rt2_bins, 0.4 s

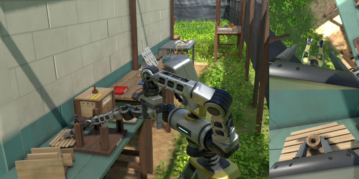R 541 -771 40, 69 -52 -51, -61 -79 -1, 42. L 334 72 418, 0 0 -100, 0 -100 0, 110. Base. Camera 870 1011 906, -42 -86 -30, -89 45 -5

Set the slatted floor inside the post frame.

0 128 128 186 128 128 128 182 128 128 128 128 128 128 0 128 128 128
